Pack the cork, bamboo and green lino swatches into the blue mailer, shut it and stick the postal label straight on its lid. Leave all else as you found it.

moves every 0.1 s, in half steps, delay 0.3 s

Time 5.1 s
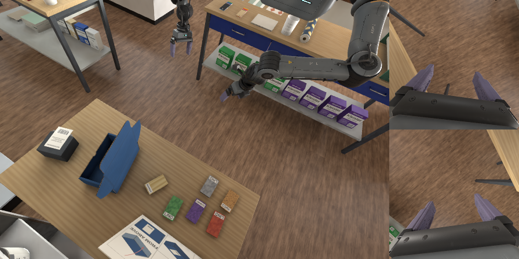C556 R498670487496598480416486448094e505584573 L563670413480595526592509539094e646588380

hold
R500494492498502500500 L503496496500498500500
R497486481494504499500 L506490489502492502500
R493470460489510496500 L513482476501484506500
R491452437483516493500 L521474465502476511500
R488440422479520494500 L525464456504472513500
R485436416477522494500 L527462452504468511500
R486434414475522491500 L527462452506468513500
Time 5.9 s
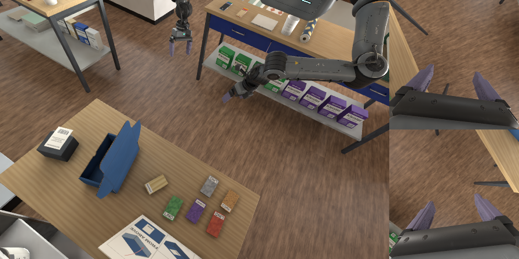C556 R497666483496597476413485452094e505584572 L564668411477594525589510545094e651588379

R484432413475522491500 L528462450506468513500
R486434414475522491500 L530460449504468513500
R484434413475522493500 L528460450504468513500
R483434415475522493500 L530462451506468513500
R483432415475522491500 L530460451504466513500
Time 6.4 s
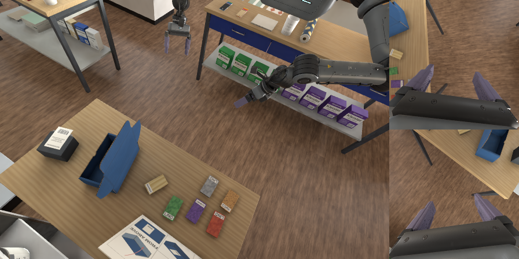C556 R492647458496589454404483477094e498583564 L572657396457589518567518572094e673586376

R483432415475522491500e485520461 L530460449504466513500
R483432415475522493500e490534453 L528460448504468513500
R485432416475522493500e494540446 L530460449504468513500
R483432415475522493500 L530460449504468513500
R483434419475520493500 L532462449506468513500
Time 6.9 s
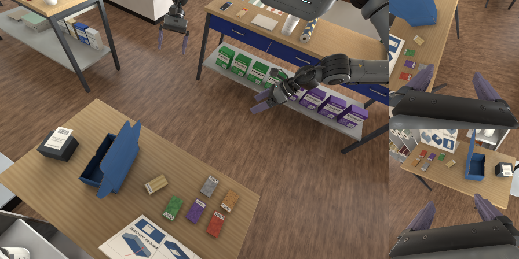C556 R487628434490576436401488502094e492584554 L580646382443582505539521590094e692583378

R484436424477520492500 L532460449506468513500
R487448439481516494500 L530460449504468513500
R492464458486512497500 L530460447504466513500
R496482479 L532462449504468513500
R498494491498502500500 L532460449504468513500
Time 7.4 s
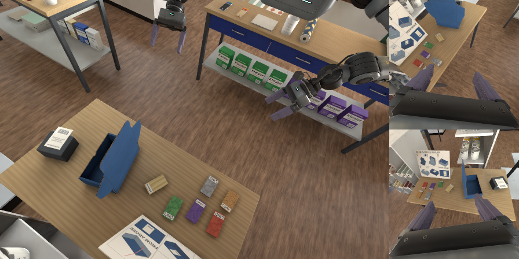C556 R483610412481561423403498523094e490594537 L589634368434574489507520598094e708578382

L532460449504468513500
L534460449504468513500
L534460447504466513500
L532460447504466513500
L534460447504468513500
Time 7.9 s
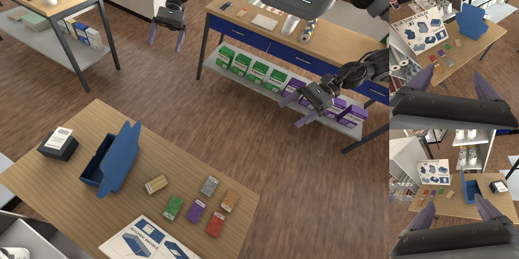C556 R482606408478558421404500527094e490596531 L598623353432567471474515595094e718572387

L534460447504468513500
L534462449504468513500
L532462451504468513500
L528470460502474509500
L517480475501484506500
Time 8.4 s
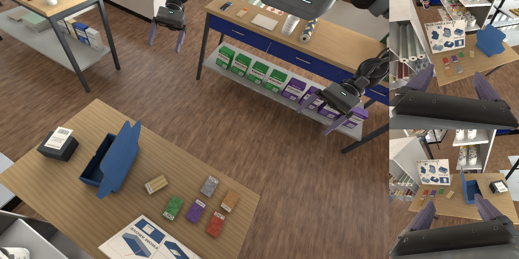C556 R482606408478558421404500527094e490596531 L607612338436560452444506582094e724568391

L509490485499492504500
hold
hold
hold
R500502500 L500502502
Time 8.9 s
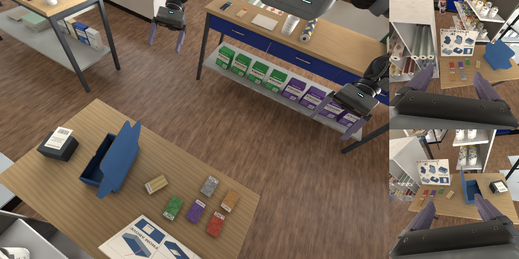C556 R482606408478558421404500527094e490596531 L612606330441557443430500572094e726566392

R500508500e502512500 L500508502e498504498
R500516500e500520500 L500516500e498514498
R502524500e500526500 L500522500e498524498
R500530500e500532500 L500530500e498532500
R500538500e500538502 L500538500e498536500
R500544500e502542502 L500544500e498540500
R500550500e503544505 L502550500e500542500
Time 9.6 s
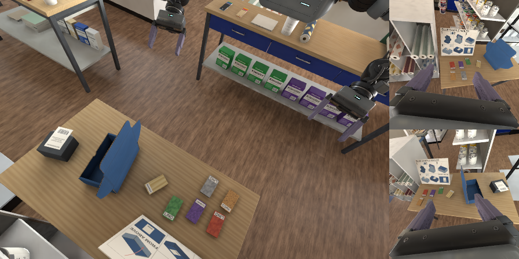C556 R482610408478558421404500527094e491600531 L612610331441557443430500572094e726569392

R500548500e503544505 L500548500e500542500
R500542500e502540502 L500542500e498540500
R500534500e500536500 L500534500e498536498
R500536500e498536500 L500536500e498538498
R500538500e500540500 L500538500e498540498
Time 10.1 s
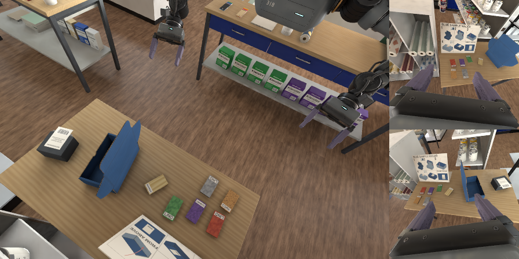C556 R482622408478558421404500527094e491611532 L612622331441557443430500572094e726580392

R500540500e502540502 L500540500e498540500
R500536500e500536502 L500536500e498536500
R500538500e500538502 L500538500e498538500
R500538500e500538500 L500538500e500538500
R502538500e500538500 L502538500e498538500
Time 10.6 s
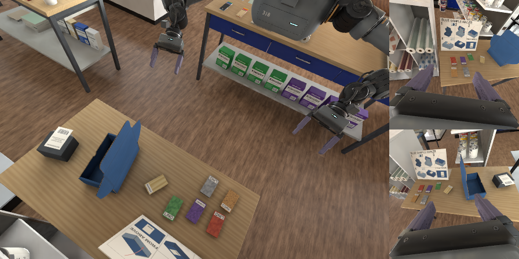C556 R482633408478557421404500527094e491622532 L612633330441557443430500572094e726590392

R500536500e500538500 L500536500e498538500
R500534500e498536500 L500534500e498536498
R500538500e500540500 L500538500e498538498
R500540500e500540500 L500540500e498540500
R500540500e500540500 L500540500e498540500
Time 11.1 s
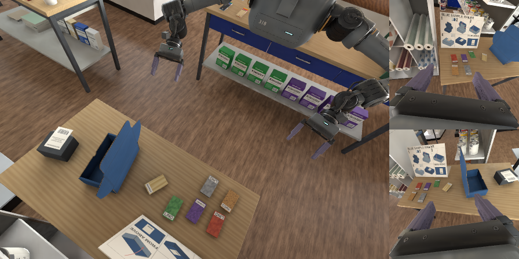C556 R482643408478558421404500527094e491632532 L612643331441557443430500572094e726601392

R500540500e500540502 L500540500e498540500
R500540500e500540500 L500540500e498540500
R500540500e500540500 L502540500e498540500
R500538500e500540500 L500538500e498540500
R500538500e500540500 L500540500e498540498
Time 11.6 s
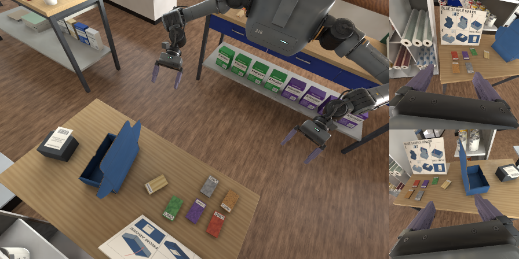C556 R482654408478558421404500527094e491643532 L612654330441557443430500572094e726612392

R500540500e500540500 L500540500e498540498
R500542500e502542502 L500542500e498542500
R500538500e500538500 L500538500e498538500
R500538500e500538500 L500538500e498538498
R500538500e500538500 L500538500e498538500
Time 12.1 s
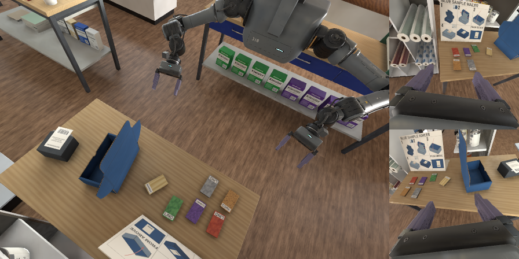C556 R482664408478558421404500527094e491654532 L612664330441557443430500572094e726623392

R500538500e500538500 L500538500e498538500
R500538500e500538502 L500538500e500538500
R500538500e500538500 L500538500e498538500
R500536500e500538500 L500536500e498538500
R500530500e498536498 L500530500e498536498
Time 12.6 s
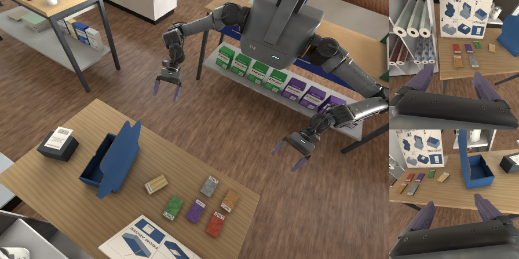C556 R482676408478558421404500527094e491665532 L612676330441557443430500572094e726634392

R500524500e497530495 L500524500e498532498
R500516500e496520497 L502516500e498522498
L500506500
L500502500
hold
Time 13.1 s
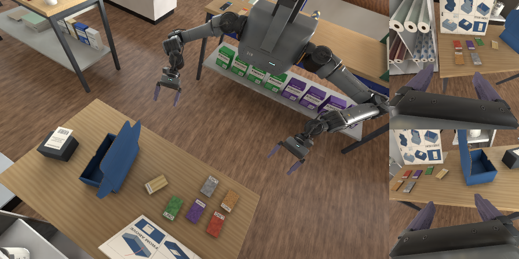C556 R482685408478558421404500527094e491675531 L612685330441557443430500572094e726644392

hold
R500502500
hold
B502497500
B508491499
B515483499
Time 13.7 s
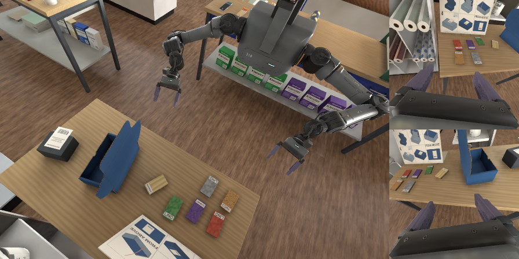C556 R482686408478558421404500527094e490676531 L612686331441557443430500572094e726645392

B522475499
B528468498
B533462498
B537457498
B540453497
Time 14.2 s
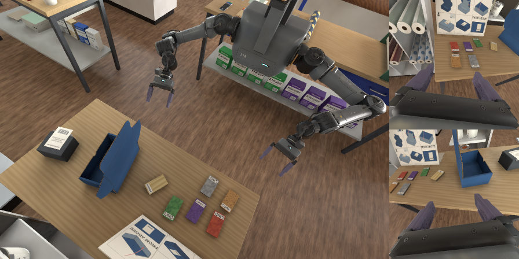C556 R470686407478558421404500527094e481676530 L601686329441557443431500572094e717645390

B542451497
B543450497
B542450497
B540452497
B538456498
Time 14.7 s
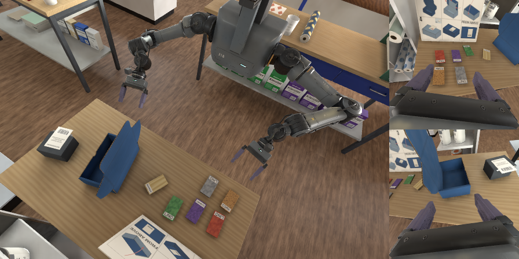C556 R436686402477558422404500528094e450676526 L566686323440557444431500573094e684645384

B535461498
B530466498
B524472498
B517479499
B511487500
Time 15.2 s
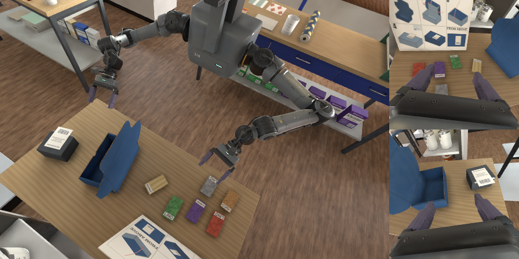C556 R403685399476558422404500529094e417676522 L532686318440557444432500573094e650645378

hold
hold
hold
hold
hold
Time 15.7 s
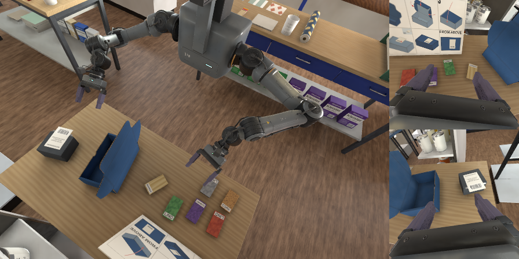C556 R392685397476558422404500529094e405676520 L521686316439557444432500574094e637645375

hold
hold
hold
R505502497502496500460
R509504494504490503460
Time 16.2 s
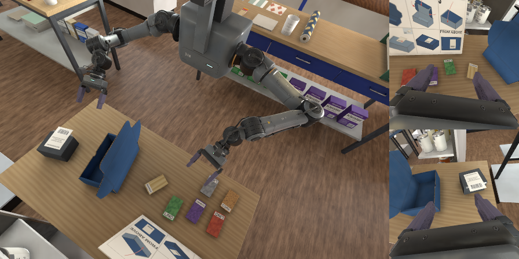C556 R393686397476558422404500529094e405676520 L521686317439557444432500574094e637645375

R517506487506482503460
R524510482507474503500
R528512481509470506460
R530512479509468506500
R530514479511468504500
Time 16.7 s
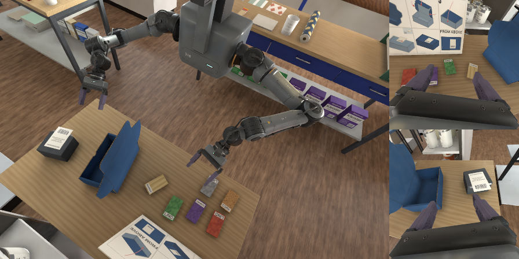C556 R396687395483560422402497519079e404676518 L522686317440557444432500574094e637645375

R530514479511468504500
R530512479509468506500e491486462
R530512481509468506500e486474465
R528512483511468506500e487470463
R528512481511468506500e487466459
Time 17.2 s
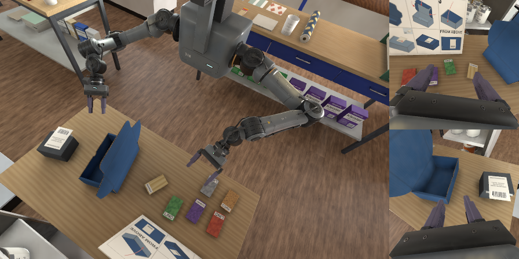C556 R403690390501566425401492491046e403674509 L521686317440557444432500574094e637645375

R530514481509468504500e490468457
R528514483509468504500e492470456
R528514483511468506500e495468450
R528512481511468506500e498468447
R528512483511468506500e500466447
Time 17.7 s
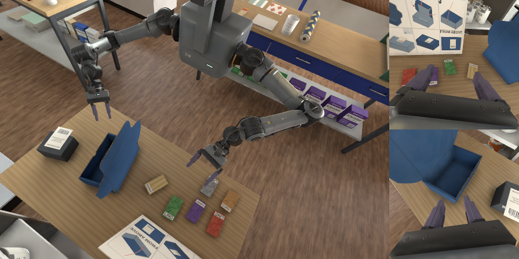C556 R412694384521574437410489458046e399667498 L521686317440557444432500574094e637645375

R528512483509468506500e502466447
R528512483509468504500e504462444
R528514483511468504500e509460441
R526512482511468506500e514458437
R525512484511466506500e520460437
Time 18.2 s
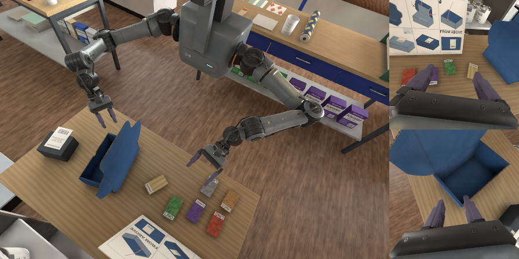C556 R420698379534581453428490431046e398658484 L521686317440557444432500574094e637645375

R527512485511466506500e524456435
R527512485509468506500e526456436
R523512484509470506500e533456435
R521510486509474506500e536460440
R516506489507480505500e533468455
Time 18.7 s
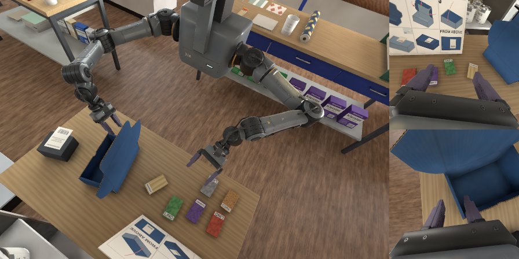C556 R427701374542587474454496411046e403646467 L521686317440557444432500574094e637645375

R509504494504488503500e518480471
R502502498502494500500
hold
hold
hold
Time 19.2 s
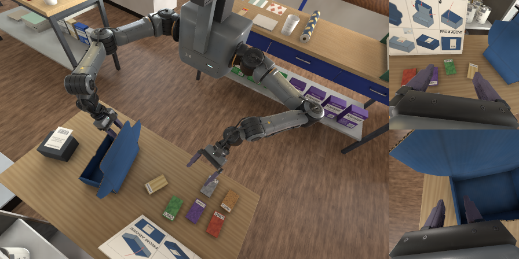C556 R431703371542590488472500404046e410637453 L522686317440557444432500574094e637645375

hold
R500510500
R500522500
R500536500e500502502
R500544500e500500502
R500542500e500504500
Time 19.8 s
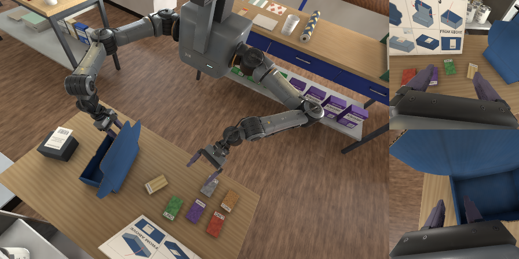C556 R431705371542590488472500404046e411637452 L521686317439557444432500574094e637645375

R500538500e500504500
R500532500
R500528500e500498500
R500522500e500490500
R500512500
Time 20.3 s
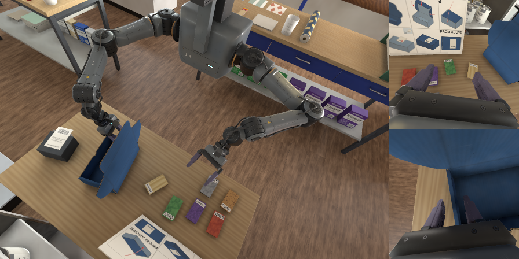C556 R431716371542590488472500404046e411638452 L522686317440557444432500574094e637645375

R500506500
hold
R498500500
R498500500500500500460
R500500500500500500460
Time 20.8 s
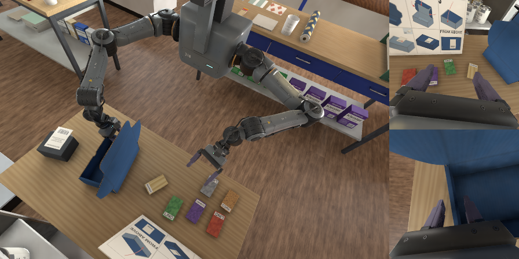C556 R432720371542590488472500404046e411638452 L521686317439557444432500574094e637645375

R500500500500500500460
hold
hold
R500500500500500500470
hold
hold
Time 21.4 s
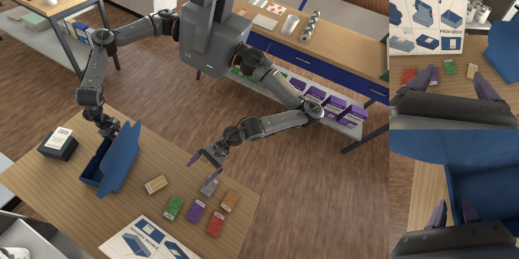C556 R431720371542590488472500404030e411638452 L521686317439557444432500574094e637645375

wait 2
R500490500
R502480500
R502470498498502502500
R505466497496506501500
R518472493496516501500
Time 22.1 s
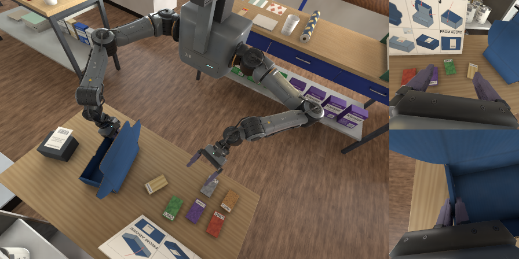C556 R432719372542590488472500404013e411637452 L522686317439557444432500574094e637645375

R526486491496524499500
R532496490498528500500
R535498488498532500500
R535496486498534500500
R531498486498532500500
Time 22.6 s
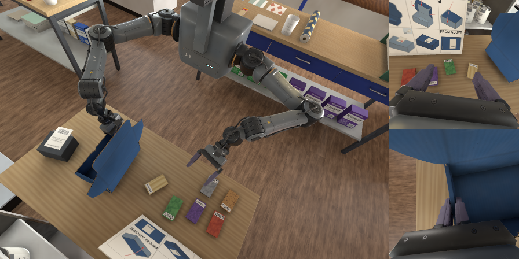C556 R436713370539590480459498409013e408636456 L521686317439557444432500574094e637645375

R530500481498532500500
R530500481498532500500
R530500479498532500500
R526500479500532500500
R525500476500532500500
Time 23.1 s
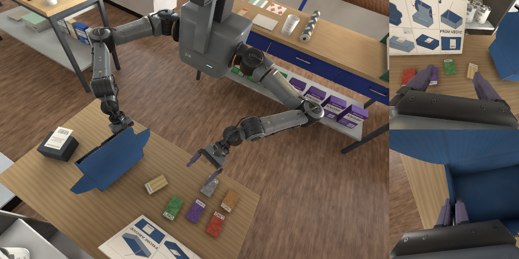C556 R445712366531590469432498427013e406640459 L521686317439557444432500574094e637645375

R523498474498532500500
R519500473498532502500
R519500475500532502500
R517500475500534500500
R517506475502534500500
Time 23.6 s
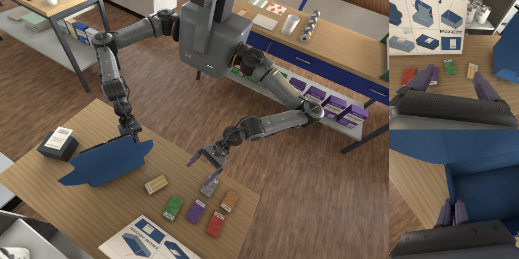C556 R452712359520590460412498452012e409643455 L522686317440557444432500574094e637645375

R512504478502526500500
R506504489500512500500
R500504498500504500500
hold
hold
